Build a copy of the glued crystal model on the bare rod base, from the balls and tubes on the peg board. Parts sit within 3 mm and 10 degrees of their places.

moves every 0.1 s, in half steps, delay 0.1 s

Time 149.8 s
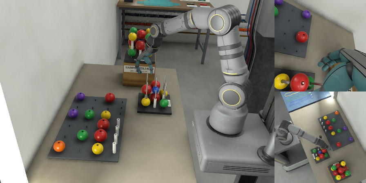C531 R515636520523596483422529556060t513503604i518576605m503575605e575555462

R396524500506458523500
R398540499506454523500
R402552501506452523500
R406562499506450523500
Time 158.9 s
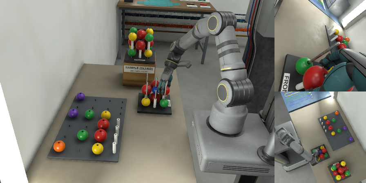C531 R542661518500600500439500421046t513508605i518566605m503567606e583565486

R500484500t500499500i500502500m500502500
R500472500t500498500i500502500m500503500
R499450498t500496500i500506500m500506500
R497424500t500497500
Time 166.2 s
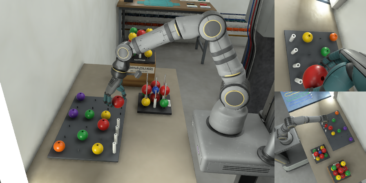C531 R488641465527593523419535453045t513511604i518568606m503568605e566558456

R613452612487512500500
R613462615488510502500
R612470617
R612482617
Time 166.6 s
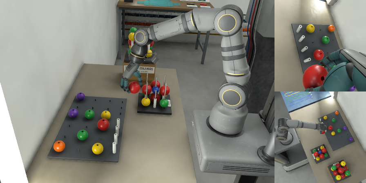C531 R504633480528595517416532457045t513511604i518568606m503568605e578553456

R608492616
R599504608499500498500
R586514595
R564520572
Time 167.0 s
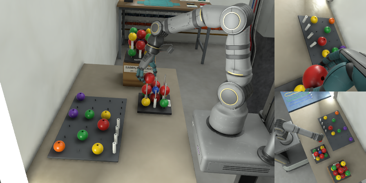C531 R521631497527595514415531457045t513511604i518568606m503568605e584552456

R544520550
R523514528
hold
hold
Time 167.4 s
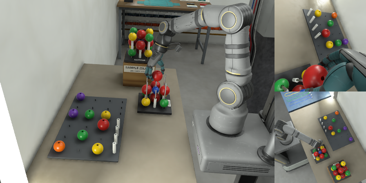C531 R529634507528595514415531457045t513511604i518568606m503568605e584552459

hold
hold
hold
Rt499516498m501492498
hold
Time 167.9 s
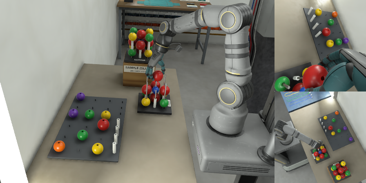C531 R530634507528595514415531457045t513511604i518568606m503568605e584552459

R497500500
hold
hold
R497510500
R498520501
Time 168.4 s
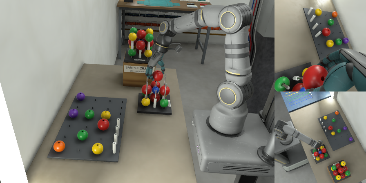C531 R529634507528595514415531457045t512510604i518568606m503568605e584552459

R500540500
R500554500
R498562501t502517498
R500562500
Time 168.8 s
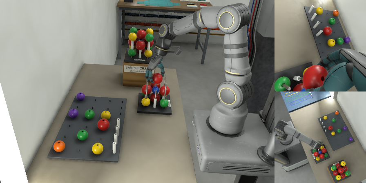C531 R529639507528595514415531457045t512510604i518568606m503568605e582553461

R498552501
R500542500
R500538500
R500538500
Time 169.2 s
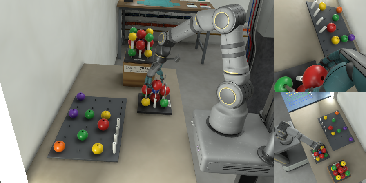C531 R529647507528595514415531457045t513510605i518568606m503568605e580554464

R500548500
R500554500
R500552500
R500540500
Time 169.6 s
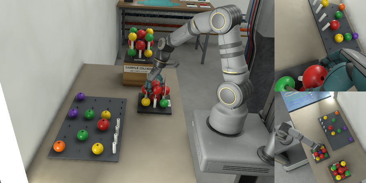C531 R529654507528595514415531457045t513510605i518568606m503568605e578556466

R499526498
hold
hold
hold
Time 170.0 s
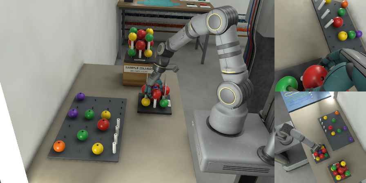C531 R529659507528595514415531457045t513510605i518568606m503568605e576557468

hold
R498498501t501513499i499493499m501494499
R498494501t500504500i500498500m500498500
R498492501t500499500i500501500m500501500
R500490500t500499500i500502500m500501500
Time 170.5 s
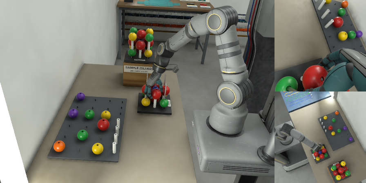C531 R529659507528595514415531457047t513509605i518568606m504568605e576557468

R500484500t500499500i500502500m500502500
R500474500t500498500i500502500m500502500
R498452501t500496500i500504500m500504500
R498430501i500503500
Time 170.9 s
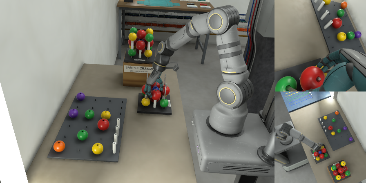C531 R529656507528595514415531457051t513507605i518571606m504571605e577556467

R498408501t500498500
R499394498
R492398494498500501500
R483412486497500503500t500502500i500499500m500497500
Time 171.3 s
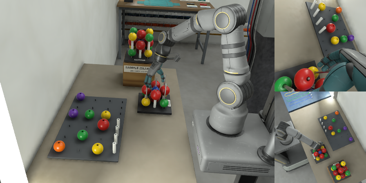C531 R529643507528595514415531457056t513504605i518573606m503573605e580554463

R460438468495500504500t500508500i500493500m500492500
R438462447492500506500t500511500i500489500m500488500
R416488429490500510500t500511500i500489500m500488500
R403510417489500515500t500510500i500492500m500495500
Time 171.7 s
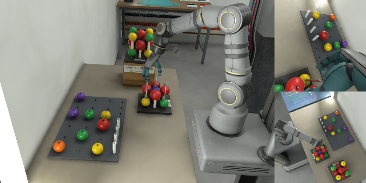C531 R524634503526596512415528456040t513512605i518565606m504564605e583553459

R398530411488500517500t500503500i500494500m500495500
R398544408487500521500t500504500i500496500
R401556408488502523500t500502499i500497499m500498499
R403564411488502526500t500508498i500494498m500497499
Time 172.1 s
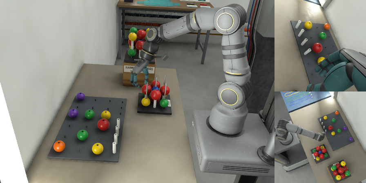C531 R509638489517598506413518455026t513519605i518558606m504558605e579553459

R408572413490500526500t500502500i500498500m500499500
R411576418492500525500t500506499i500496500m500498500
R422576427494500521500t501510497i500494498m500497499
R433570438t500498500i500503500m500501500
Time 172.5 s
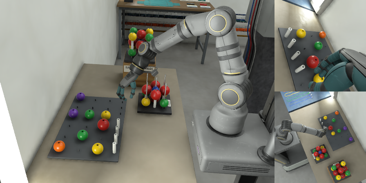C531 R494648476505600501411505454017t513525604i518553605m504556605e573556462

R453556456i500505501m500502501
R469542471t499493502
R483526486
R492514494
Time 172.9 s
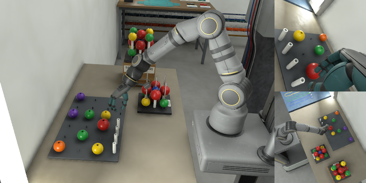C531 R487657470501600500411501454022t513522604i518557605m504557605e566560465

hold
hold
hold
R500508500e502504512
R500518500e497508515
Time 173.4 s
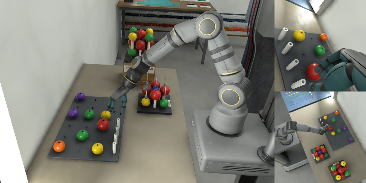C531 R486658469501600500411500454023t513521604i518557605m504557605e565561465

R500536500
R500550500
R500556500
R500556500t500504500i500497500m500497500
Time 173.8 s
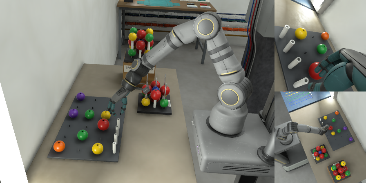C531 R486662469501600500411500454023t513521604i518557605m504557605e564562468

R498544501i500498500m500499500
R498532501501500502500t501508498i500495499m500497499
Rt500501500i500499500m500499500
Rt500503499i500497499m500498499
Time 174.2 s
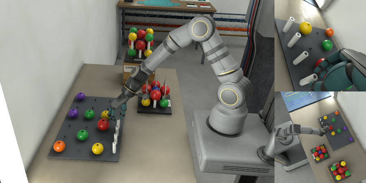C531 R486669469501600500411500454016t513526604i518554605m504555605e561566472

Rt500498501i500500501m500499500
Rt500501500i500499500
Rt500499501m500499501
R500500500t500504500i500495500m500496500
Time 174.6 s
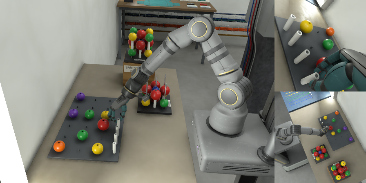C531 R486670469500600500411500454014t513527604i518552605m504554605e561567473

Rm500495500
Rt500505500i500495500m500495500
Rt500499500i500500499m500495500
Rm500495500
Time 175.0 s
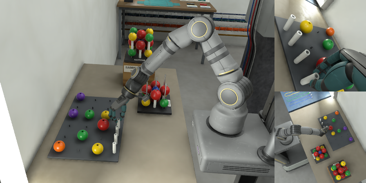C531 R486670469500600500411500454009t513528605i518550606m504549605e561567473

Rm500495500
Rt500503500i500498500m500500499
Rt501508498i500496499m500500499
Rt501509498i500495499
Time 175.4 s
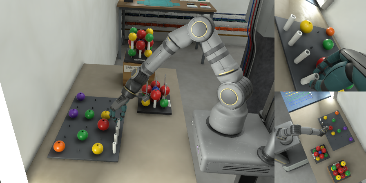C531 R486670469500600500411500454007t513528605i518550605m504545605e561567473

Ri499494499m500499500
Ri499494498
Ri499493498
hold
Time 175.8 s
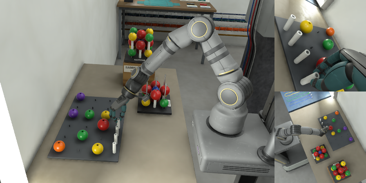C531 R486670469500600500411500454005t512530604i518550606m504544605e561567473

hold
R500492500
R500482500
R500468500
R500454500
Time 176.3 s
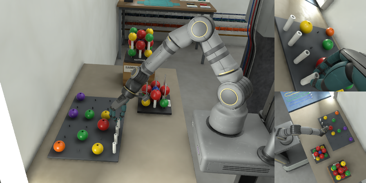C531 R486670469500600500411500455005t512530604i517550606m504544605e561566472

R500434500
R503416503
R511404517499500498500
R524402532500498497500
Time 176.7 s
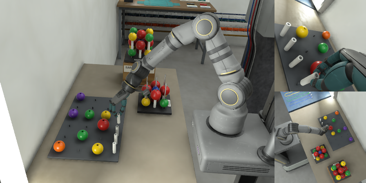C531 R486662469500600500411500455005t512530604i517550606m504544605e564562468

R540402555501496494500
R553402570501494494500
R564406584501494494500
R572410594500494497500
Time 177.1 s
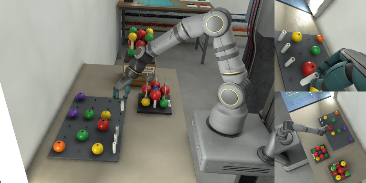C531 R491647475501600501412501453005t512530604i517550606m504544605e572557463

R577418600499492498500
R581426604500492500500
R583438607498492501500
R585450609500494503500
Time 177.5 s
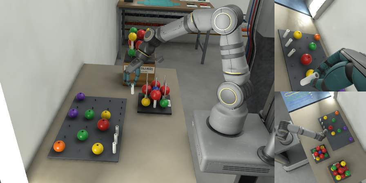C531 R502634489502600501413502450005t512530604i517550606m504544605e579554462

R580470600498494504500
R570488588
R553504565
R536510543
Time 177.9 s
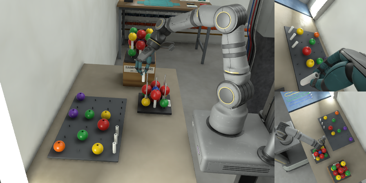C531 R514628504500600500415500447005t512530604i517550606m504544605e581554464

R520510525
hold
hold
hold
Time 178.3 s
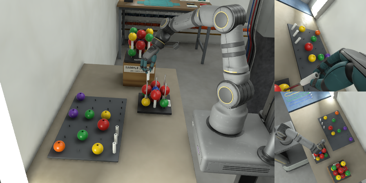C531 R518629509500600500415500447005t512530604i517550606m504544605e581555467

hold
R497504500498500501500
R497508500495500504500
R497512500494500505500
R498516501
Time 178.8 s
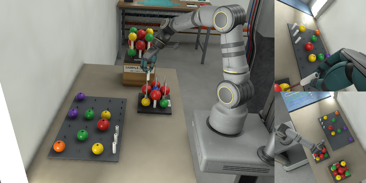C531 R518630509499600499415499447005t512530604i517550606m504544605e581555467

R498518501t501505499
R498520501498500501500
R498522501
R499526498
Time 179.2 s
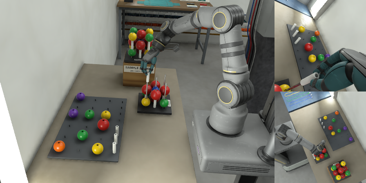C531 R518633510498600497415496447005t512529605i517550606m504544605e581556468

R499538498
R499552498
R498572501
R498584501
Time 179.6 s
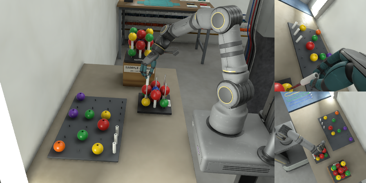C531 R518637509497600497415496447005t512529605i517550606m504544605e580557470

R500588500
R500582500
R500564500
R500546500
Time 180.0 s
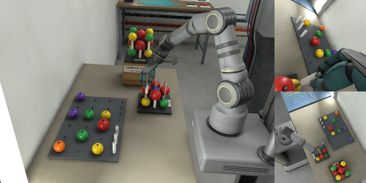C531 R518650509497600497415496447005t512529605i517550606m504544605e577560475

R500526500
hold
hold
hold
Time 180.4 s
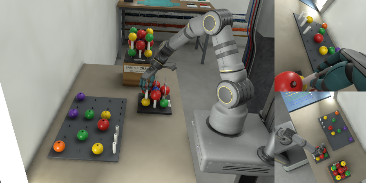C531 R518656509497600497415496447005t512529605i517550606m504544605e576562478

hold
R500498500t501504499i500495498
R498496501t500501500i500498500
R498492501t500499500i500501500m500501500
R498490501t500499500i500501500m500502500
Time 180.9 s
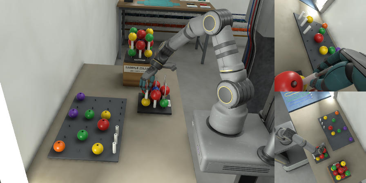C531 R518656509497600497415496447006t512529605i518550606m504544605e576562478

R499482498t500498500i500502500m500503500
R499472498t500497500i500502500m500503500
R500448500t500495500i500504500m500507501
R500426500t501497500i500502500m500507501
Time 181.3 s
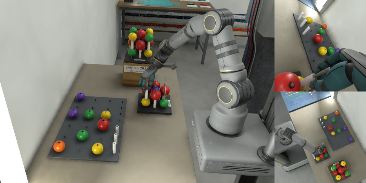C531 R518654509497600497415496447010t512527605i518552606m504547604e576561477

R496412495i500501499
R490412488
R474426465497500500500t500498500i500503500m500504500
R456446438496500498500i500503500
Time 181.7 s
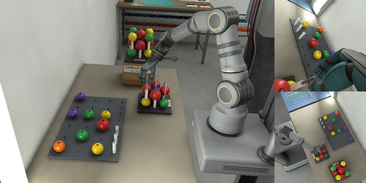C531 R518642509497600497415496447017t513524605i518554605m504553605e579558472

R439474407
R427496386497500497500
R421518373497500497500
R419534370
